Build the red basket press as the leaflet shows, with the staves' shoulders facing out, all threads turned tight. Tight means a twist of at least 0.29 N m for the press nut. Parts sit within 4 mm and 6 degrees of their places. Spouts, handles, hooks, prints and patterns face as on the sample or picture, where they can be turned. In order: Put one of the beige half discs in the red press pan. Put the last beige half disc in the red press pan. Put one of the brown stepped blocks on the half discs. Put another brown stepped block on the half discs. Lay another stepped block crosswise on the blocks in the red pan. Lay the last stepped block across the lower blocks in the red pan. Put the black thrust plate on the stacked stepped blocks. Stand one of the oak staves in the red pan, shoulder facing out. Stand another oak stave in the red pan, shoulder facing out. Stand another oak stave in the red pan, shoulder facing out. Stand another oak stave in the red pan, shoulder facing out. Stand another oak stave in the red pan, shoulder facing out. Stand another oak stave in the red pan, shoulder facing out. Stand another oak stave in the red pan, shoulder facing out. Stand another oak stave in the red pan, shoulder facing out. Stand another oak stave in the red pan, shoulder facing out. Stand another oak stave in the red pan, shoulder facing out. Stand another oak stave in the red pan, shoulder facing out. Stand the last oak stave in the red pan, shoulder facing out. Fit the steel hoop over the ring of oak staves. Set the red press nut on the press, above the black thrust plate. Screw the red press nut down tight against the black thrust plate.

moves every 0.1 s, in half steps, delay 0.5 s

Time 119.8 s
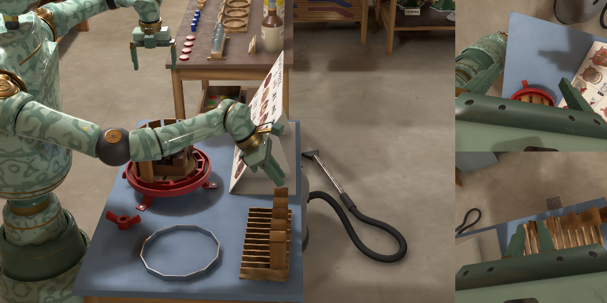C532 R523738593553585493489498401024e425694574 L433714721500600500600500493110e394673781

hold
R498502500500500500476
R498500500
hold
hold
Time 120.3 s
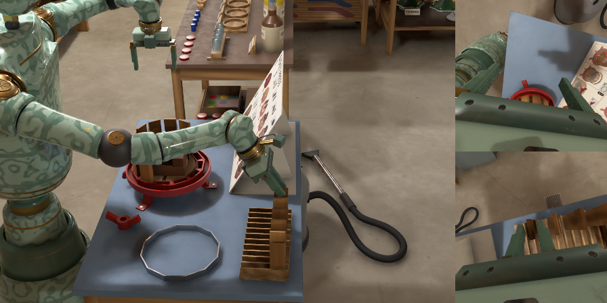C532 R524747593552585492489498401024e426698577 L433714721500600500600500493110e394673781

R500496500
R500480500
R496460501
R482450501500498500500e494486464
R464452506500490500500e485492444
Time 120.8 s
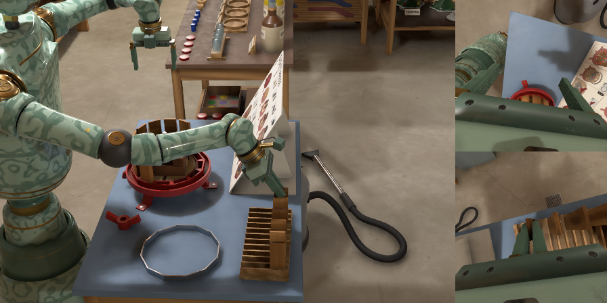C532 R524749593552585492489498401008e426698578 L433714721500600500600500493110e394673781

R435452514500466500500
R411452528500438500500
R403458554500416500500
R410468583500404500500
R422478606500400502500
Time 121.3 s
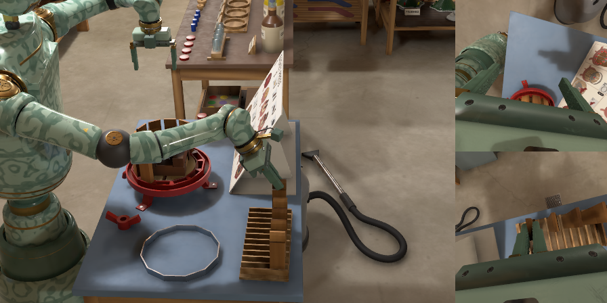C532 R522741594552585493490498401008e425696574 L433714721500600500600500493110e394673781

R431482612498398502500
R431484614500398500500
R429484613500398500500
R427486611500398500500
R429486611500398502500
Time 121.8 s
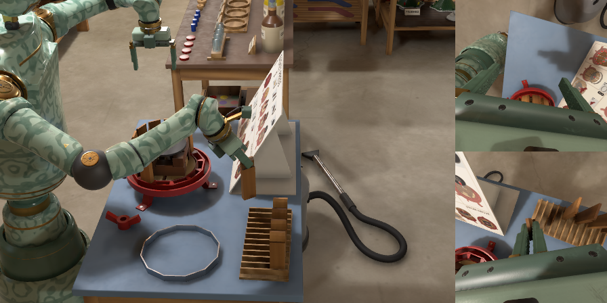C532 R501732607546585525551498414008e416697555 L433714721500600500600500493110e394673781

R428486609500402502500
R431486600500410500500
R436492583500438500500
R445500564500466500500
R459510533
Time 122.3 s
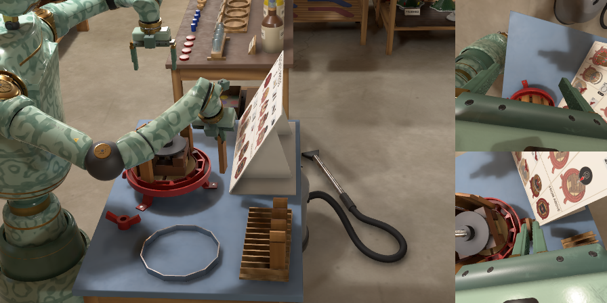C532 R483728636508586551599499487008e421698564 L433714721500600500600500493110e394673781

R471516509
R484512499
R493504497500500502500
hold
hold
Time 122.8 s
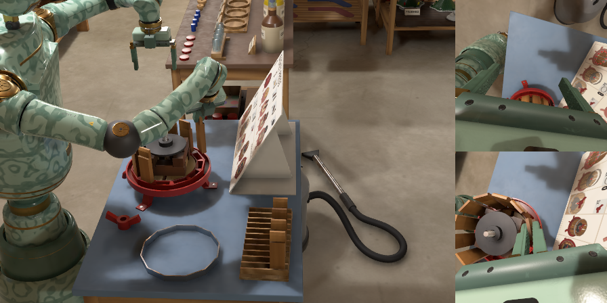C532 R467727657478586546590500543008e428695583 L433714721500600500600500493110e394673781

hold
R500502500
R500508502
R498512502
R498512500
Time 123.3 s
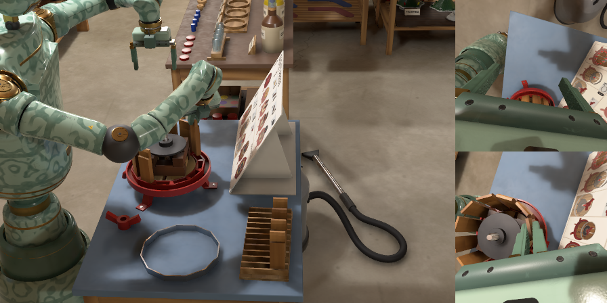C532 R464729657477586546590500543008e427698582 L433714721500600500600500493110e394673781

R500510498
R500510500
R500510500
R498510500
R500510500
R500512498
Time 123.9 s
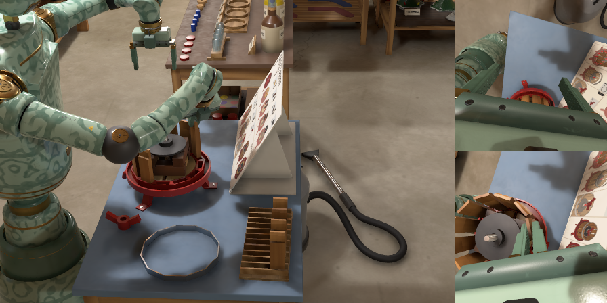C532 R464731658477586546590500543008e426699582 L433714721500600500600500493110e394673781

R498512498
R498512498500500498500
R500510500
R500508500
hold
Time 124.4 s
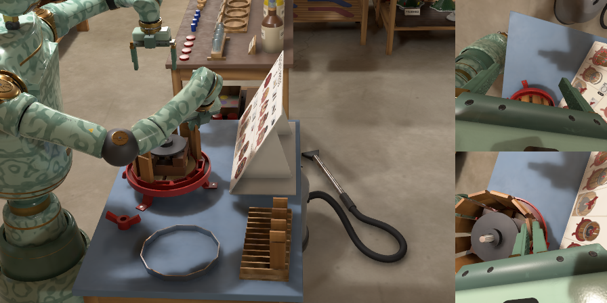C532 R464734658477586547590500543008e426701582 L433714721500600500600500493110e394673781

hold
R500500498500500500516
hold
R500498500
R498492500
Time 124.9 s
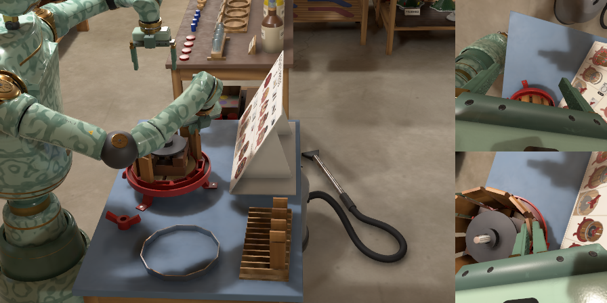C532 R464737658478586547590500543008e425702583 L433714721500600500600500493110e394673781

R498474500
R498456500
R500452498
R503460491
R523478468500510500500
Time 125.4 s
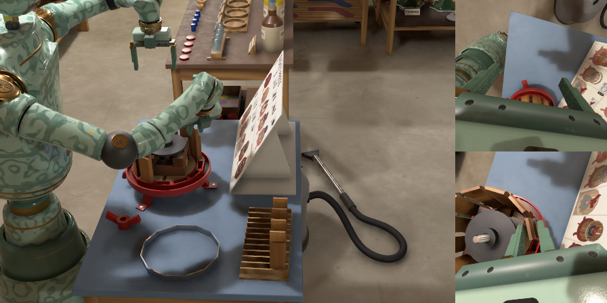C532 R465737658478586547590500543024e425702582 L433714721500600500600500493110e394673781

R547496442500528500500
R571506416500560500500
R585508401500588500500
R590506394500602500500
R590508392502606498500
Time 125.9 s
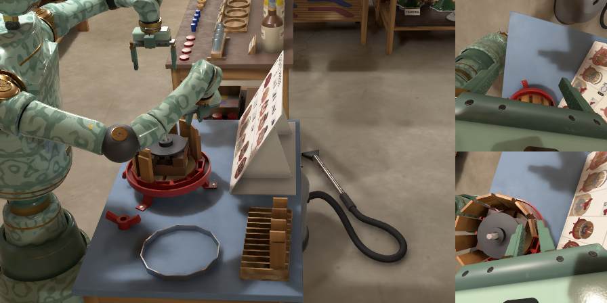C532 R465728657478586547590500543024e427697582 L433714721500600500600500493110e394673781

R590508390500608498500
R587508389500608500500
R587508387500608500500
R585510385500608498500
R582508383500606498500
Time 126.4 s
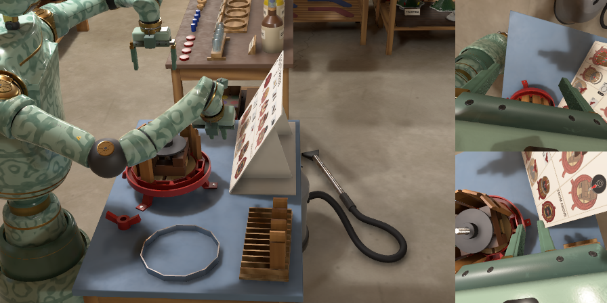C532 R485729633512586550597500478024e422697566 L433714721500600500600500493110e394673781

R579510386500600500500
R571514397500576500500
R558518418498548498500
R534524448498522498500
R515528477
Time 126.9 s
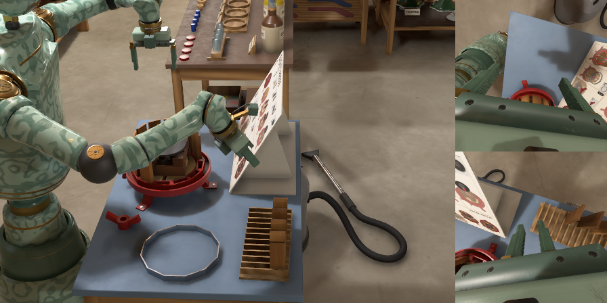C532 R506732607546586522546499411024e418696558 L433714721500600500600500493110e394673781

R503522495
hold
hold
R498498500500500500500
R498500500
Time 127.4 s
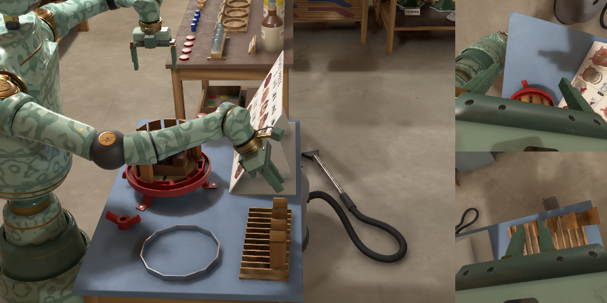C532 R522736582552585493489498401024e424693567 L433714721500600500600500493110e394673781

R500512500
R500528500
R498538500
R498540500
R500532500
R500522500
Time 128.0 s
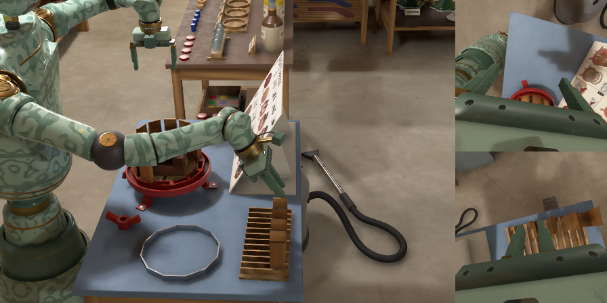C532 R522738582552585493489498401024e424694568 L433714721500600500600500493110e394673781

R498510500
R498502500500502500476
hold
R500498500500500500500
hold
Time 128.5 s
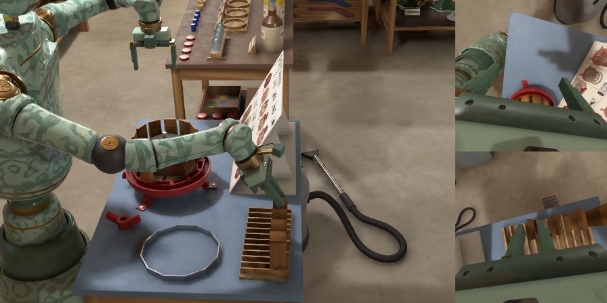C532 R523747582552585493489498401024e424697570 L433714721500600500600500493110e394673781

R498496500
R498478500
R498458500
R498450500
R493456507500496500500
